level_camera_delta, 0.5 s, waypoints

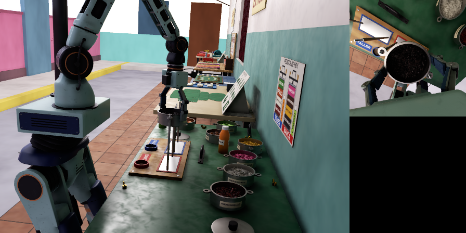R 8 323 1273, -1 100 0, 61 0 -79, 123. Base. Camera 548, 1 25 97, 100 -5 0

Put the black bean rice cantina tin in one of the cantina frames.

R500615500500500500490
